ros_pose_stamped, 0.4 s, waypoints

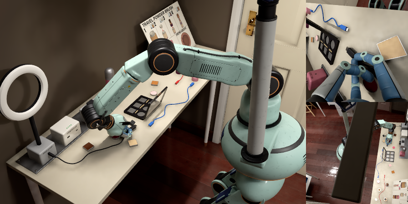R 442 204 142, -13 -67 -73, 13 72 -68, 13, tips 0 28 102, 7 -3 141, -7 -3 141. Base. Camera -201 1034 1084, 42 -68 -60, -85 -53 0
pose: {position: {x: 0.4420, y: 0.2040, z: 0.1423}, orientation: {x: -0.084, y: -0.927, z: 0.363, w: 0.037}}
gripper: {position: 0.0129}
thumb: {thumb_x: 0.0000, thumb_y: 0.0282, thumb_z: 0.1019}
index: {index_x: 0.0068, index_y: -0.0031, index_z: 0.1409}
middle: {middle_x: -0.0073, middle_y: -0.0027, middle_z: 0.1409}
base: {forward: 0.0000, left: 0.0000, turn_left: 0.000}

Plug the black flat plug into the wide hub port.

pose: {position: {x: 0.4421, y: 0.2043, z: 0.1424}, orientation: {x: -0.084, y: -0.927, z: 0.364, w: 0.037}}
gripper: {position: 0.0167}
thumb: {thumb_x: 0.0000, thumb_y: 0.0281, thumb_z: 0.1020}
index: {index_x: -0.0091, index_y: -0.0055, index_z: 0.1303}
middle: {middle_x: 0.0095, middle_y: -0.0049, middle_z: 0.1308}
base: {forward: 0.0001, left: 0.0000, turn_left: 0.000}
